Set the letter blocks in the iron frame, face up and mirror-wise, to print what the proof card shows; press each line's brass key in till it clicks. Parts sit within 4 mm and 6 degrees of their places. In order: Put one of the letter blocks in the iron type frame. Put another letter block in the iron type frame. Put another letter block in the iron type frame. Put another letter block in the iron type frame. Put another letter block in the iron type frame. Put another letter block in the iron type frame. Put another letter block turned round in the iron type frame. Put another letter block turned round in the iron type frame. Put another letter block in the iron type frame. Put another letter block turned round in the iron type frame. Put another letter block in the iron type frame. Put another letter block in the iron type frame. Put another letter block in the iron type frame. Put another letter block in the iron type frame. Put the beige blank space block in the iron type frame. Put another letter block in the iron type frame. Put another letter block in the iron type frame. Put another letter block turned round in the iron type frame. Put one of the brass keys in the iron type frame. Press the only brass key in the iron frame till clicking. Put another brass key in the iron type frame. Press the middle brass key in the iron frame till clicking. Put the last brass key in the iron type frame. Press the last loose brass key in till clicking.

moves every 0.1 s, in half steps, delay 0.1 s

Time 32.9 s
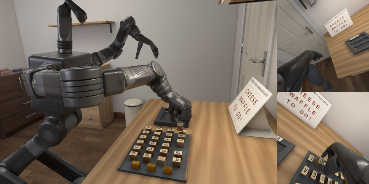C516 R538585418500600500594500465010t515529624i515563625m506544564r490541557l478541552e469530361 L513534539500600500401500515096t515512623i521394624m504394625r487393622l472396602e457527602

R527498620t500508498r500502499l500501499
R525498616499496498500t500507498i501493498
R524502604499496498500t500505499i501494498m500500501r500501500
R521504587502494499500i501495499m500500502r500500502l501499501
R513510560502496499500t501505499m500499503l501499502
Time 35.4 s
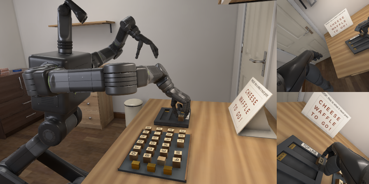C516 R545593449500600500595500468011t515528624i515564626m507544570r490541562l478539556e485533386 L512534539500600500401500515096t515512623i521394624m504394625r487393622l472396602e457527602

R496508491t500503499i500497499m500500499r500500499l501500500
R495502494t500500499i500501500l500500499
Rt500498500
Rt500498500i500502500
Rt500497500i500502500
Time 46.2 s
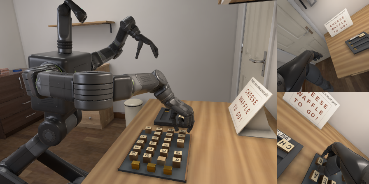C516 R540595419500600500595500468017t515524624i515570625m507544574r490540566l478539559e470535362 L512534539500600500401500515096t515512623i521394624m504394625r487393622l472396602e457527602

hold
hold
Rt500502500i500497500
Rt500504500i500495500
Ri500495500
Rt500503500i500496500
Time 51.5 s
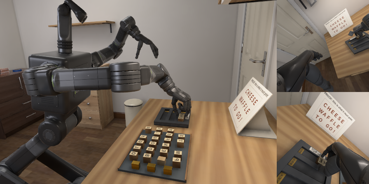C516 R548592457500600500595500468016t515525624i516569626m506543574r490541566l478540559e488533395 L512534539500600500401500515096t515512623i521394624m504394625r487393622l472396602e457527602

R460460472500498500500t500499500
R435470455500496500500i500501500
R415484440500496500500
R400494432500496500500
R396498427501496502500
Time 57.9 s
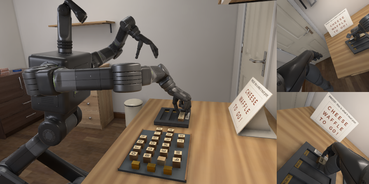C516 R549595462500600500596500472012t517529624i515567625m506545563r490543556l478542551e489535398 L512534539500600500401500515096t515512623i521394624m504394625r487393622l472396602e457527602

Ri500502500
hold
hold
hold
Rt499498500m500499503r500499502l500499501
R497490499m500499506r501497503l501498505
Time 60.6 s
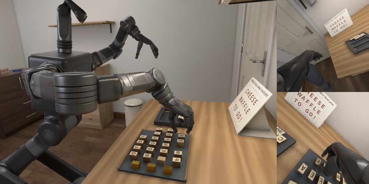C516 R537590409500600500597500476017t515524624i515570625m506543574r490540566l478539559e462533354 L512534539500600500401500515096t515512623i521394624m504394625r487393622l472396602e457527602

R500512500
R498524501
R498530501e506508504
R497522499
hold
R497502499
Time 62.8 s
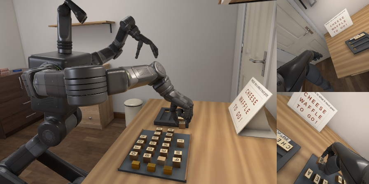C516 R540585422500600500597500475008t515530624i515564625m507544566r490540559l479540554e473529366 L512534539500600500401500515096t515512623i521394624m504394625r487393622l472396602e457527602

R527498620499504498500t502511497r500501498l500501498
R525498621499504498500m500501498r500501498
R525498621500504500500t501512497l500501499
R526498618502504499500m500501499r499501499
R525500605502504499500i501489497r499502499
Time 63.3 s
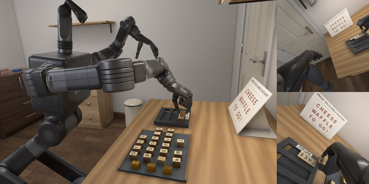C516 R547585451499600500596500471009t516530624i516564625m507544563r490541556l478541551e486530390 L512534539500600500401500515096t515512623i521394624m504394625r487393622l472396602e457527602

R521504587501504497500
R514508562499504498500t501511497
R507512539
R501510517t501510497i502490497
R500504504502500499500
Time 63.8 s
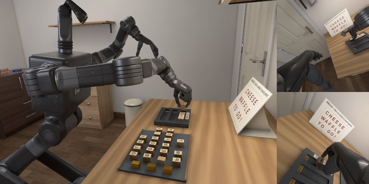C516 R551588467500600499595500469009t516530624i515564625m507545563r490543556l478542551e490531405 L512534539500600500401500515096t515512623i521394624m504394625r487393622l472396602e457527602

Rt500509497i501491497
Rt500510497i501490497
R497498499t501513497i502488497
R497506499t501516495i502485495
R496518497t502517495i503484495
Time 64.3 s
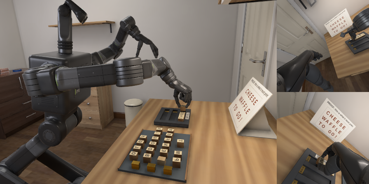C516 R551588468500600500595500469009t515530624i515564625m507545563r490543556l478542551e490532405 L512534539500600500401500515096t515512623i521394624m504394625r487393622l472396602e457527602

R496528497t501515495i502485495
R496528497t501514496i502486496
R496522497t501513496i502487496
R496514495
R497508493t501506498i501493498
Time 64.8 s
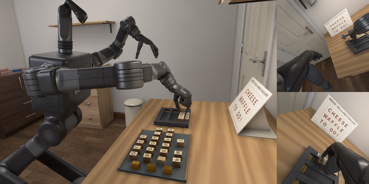C516 R551594468500600500595500469009t515530624i515564625m507545563r490543556l478542551e490534405 L512534539500600500401500515096t515512623i521394624m504394625r487393622l472396602e457527602

Rt500501500i499500500
Rt500499500i500501500
R496498497t500499500i500502500
Rt500498500i500502500
Ri500502500
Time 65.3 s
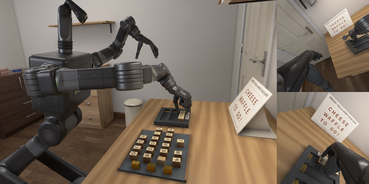C516 R551595467500600500595500469013t515528624i515566625m507545563r490543556l478542551e490535404 L512534539500600500401500515096t515512623i521394624m504394625r487393622l472396602e457527602

hold
Rt500498500m500499505r500499502l500500502
Ri500501500m500499506r500498506l501498505
Rm500500507r500499505l500499503
Rt500499500m500500502r501497505l501498505
Rm500500502r500498504l501499504
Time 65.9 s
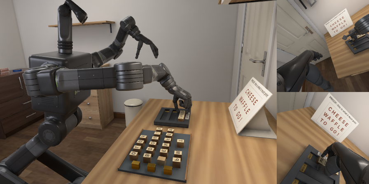C516 R551595467500600500595500469016t515526624i515569625m507544569r490541561l478540555e490535404 L512534539500600500401500515096t515512623i521394624m504394625r487393622l472396602e457527602

Rm500500502
R497496499m500501503r500500502l500500502
R497484499m500500502r500501501
R496470495t500498500i500501500m499500502r500501501
R491458480500502500500r500501501
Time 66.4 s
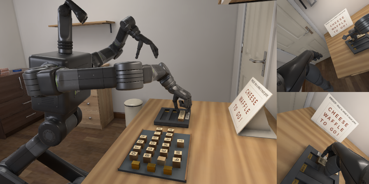C516 R551593467500600500595500469016t515525624i515569625m507544572r490540565l478539559e490534404 L512534539500600500401500515096t515512623i521394624m504394625r487393622l472396602e457527602

R481456460m500500502
R468468431500504500500r500500501
R457482408
R449496391500504500500
R448498389
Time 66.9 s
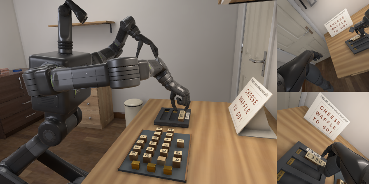C516 R544587451501600500594499467018t515524624i515570625m507544574r490540566l478539559e485530387 L512534539500600500401500515096t515512623i521394624m504394625r487393622l472396602e457527602

R447498392
R447498392501502502500
R447498390499504503500
R449500391
R454504400498504501500
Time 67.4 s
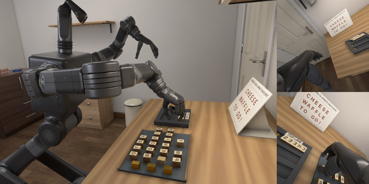C516 R532587426500600500593500464018t515524624i515570625m507544574r490540566l478539559e472529364 L512534539500600500401500515096t515512623i521394624m504394625r487393622l472396602e457527602

R461508417
R472514445500502500500
R482518466
R491514485
hold
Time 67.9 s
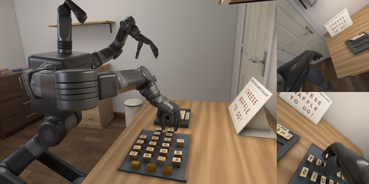C516 R526590414500600500593500463018t515524624i515570625m507544574r490540566l478539559e462531355 L512534539500600500401500515096t515512623i521394624m504394625r487393622l472396602e457527602

hold
hold
R498512501500502500500e504498505
R498526501
R498530501500502500500
R497522499
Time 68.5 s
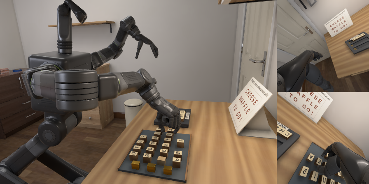C516 R526594414500600500593500462018t515524624i515570625m507544574r490540566l478539559e463532355 L512534539500600500401500515096t515512623i521394624m504394625r487393622l472396602e457527602

R499510498
hold
hold
Rt500502500i500498500
Rt500504500i500495500
hold
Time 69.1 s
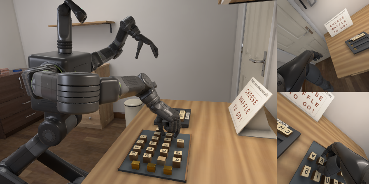C516 R526596413500600500593500462017t515524624i515569625m507544574r490540566l478539559e463533355 L512534539500600500401500515096t515512623i521394624m504394625r487393622l472396602e457527602

Rt500504500i500495500
Rt500503500
Rt500505499i500494498
Rt501515495i502483494m500500497r500500497l501500498
Rt502524491i504475490
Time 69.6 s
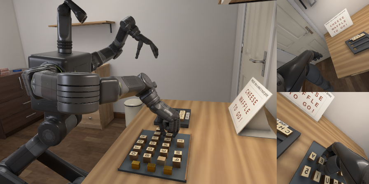C516 R526596413500600500593500462010t515529624i515563625m507544573r490540566l479539559e463533355 L512534539500600500401500515096t515512623i521394624m504394625r487393622l472396602e457527602

R497496499t502522492i504479492m500500497r500500497l501500497
R497484499t502522493i504479492m500500497r500500497
R498470501t502521493m500500497r500500497l500500498
R503452507t502520494i503480493m500500497r500500497l500500498
R507446521500498500500t502518494i502482493m500500497r500500497l500500498
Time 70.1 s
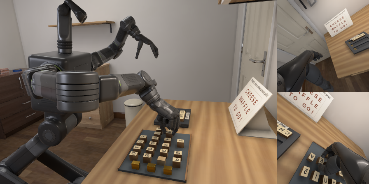C516 R526593414500600500593500462009t515530624i517563625m507544569r490540561l479540556e463532355 L512534539500600500401500515096t515512623i521394624m504394625r487393622l472396602e457527602

R521454550t502517495i502483494m500500497l500501498
R535472579500496500500t502515496i501484495m500500497r500501497l500501498
R543488597t502514496i502485495m500500497l500501498
R546496602t502513496i501486496l500501498
R546498604500498500500t501512496i501488496m500501498r500501499
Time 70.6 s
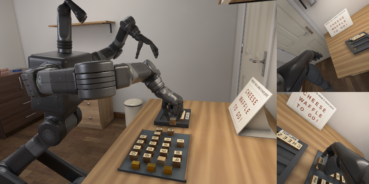C516 R534586431500600500593500464009t515529624i516563625m507544564r490541557l478541552e475528369 L513534539500600500401500515096t515512623i521394624m504394625r487393622l472396602e457527602

R546498604t501511497l500501499
R546496604502496499500i502489496r499501499
R545498605t501513497i502488496r499501499
R543498601501496497500t501514496i502487496r499502499
R543500601t502517495i503484495
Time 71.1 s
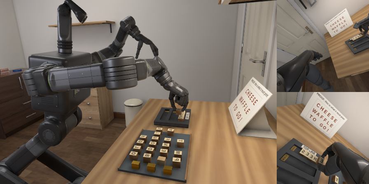C516 R544586453499600500594501466010t515529624i515563625m507545563r490542556l478542551e485529387 L512534539500600500401500515096t515512623i521394624m504394625r487393622l472396602e457527602

R540500590499496498500
R534504577
R524508551i502484495
R514512531
R506510513
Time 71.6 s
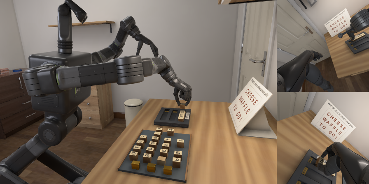C516 R553587472499600499595500468010t515529624i516563625m507545563r490543556l478542551e490531410 L512534539500600500401500515096t515512623i521394624m504394625r487393622l472396602e457527602

Rt502515496i502486495
R497498499502498499500t501513497i501487496
hold
Rt501512497i501488497
Rt501511497i502489497
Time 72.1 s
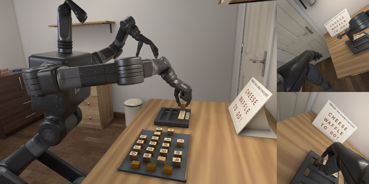C516 R553588472500600500595500468010t516529624i515563625m507545563r490543556l478542551e491532410 L512534539500600500401500515096t515512623i521394624m504394625r487393622l472396602e457527602

R497504499t501509497i502491497
R500516500t500508498i501492498
R498528501t501506498i501494498
R497528499t501509498i501491498
R496522495t501510498i502490497
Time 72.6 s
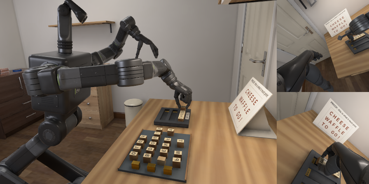C516 R553593473500600500595500468010t516529624i515563625m507545563r490543556l478542551e491534411 L512534539500600500401500515096t515512623i521394624m504394625r487393622l472396602e457527602

R497514493t501512497i502489497
R497508493t500506499i500494499
R496502495t500499500i499500500
Ri500501500
Rt500498500i500501500
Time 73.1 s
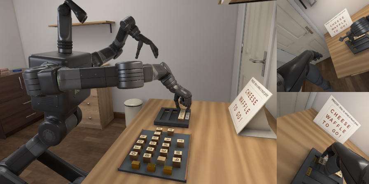C516 R553595472500600500595500468012t515528624i515565626m507545563r490543556l478542551e491535410 L512534539500600500401500515096t515512623i521394624m504394625r487393622l472396602e457527602

Rt500498500i500502500
Rt500498500
hold
Ri500502500m500499505r500498504l501498503
Rm500499506r500499503l500499503
Rm500499504r500498507l501498505
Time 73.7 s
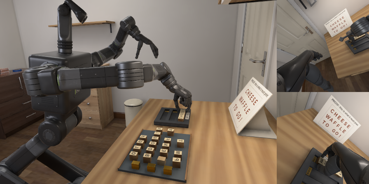C516 R553595472500600500595500468015t515526624i515567626m507544565r490542558l478541552e491535410 L512534539500600500401500515096t515512623i521394624m504394625r487393622l472396602e457527602

Rm499500506r500500504l500499503
Rm499500505r500500504
Rm500500505r500500502l500500502
Rm500500502r500500502
Rm500500502r500500502
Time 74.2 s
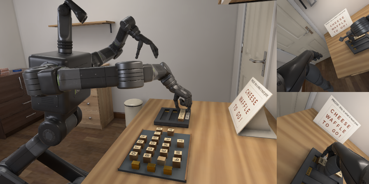C516 R553595472500600500595500468015t515525624i515568626m506543573r490541564l478540558e491535410 L512534539500600500401500515096t515512623i521394624m504394625r487393622l472396602e457527602

R497496499l501500502
R497488499r500499501
R496476497t500498500i500501499r500499501
R497460493
R494452483499502498500i500501500
R488458455500518500500
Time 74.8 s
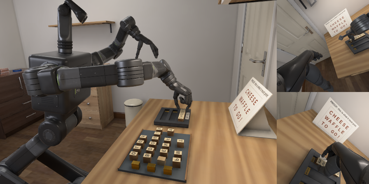C516 R552590471500600500595500468017t515524624i515569625m506543574r490540566l479539559e491533409 L512534539500600500401500515096t515512623i521394624m504394625r487393622l472396602e457527602

R479474426500540500500
R472488396500568500500
R467496383500590500500
R464498376500610500500
R462498372501624502500e495476489
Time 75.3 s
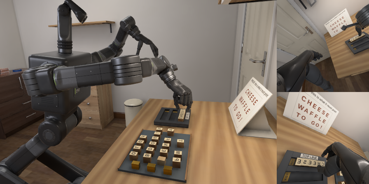C516 R547586452501600501571500430018t515524624i515570626m506543574r490540566l479539559e489530401 L512534539500600500401500515096t515512623i521394624m504394625r487393622l472396602e457527602

R462500372499628503500e493450499
R464496371498632501500e491442500
R464496371498632501500e491462491
R463496369498634501500e492484477
R463496369501632502500e489496461
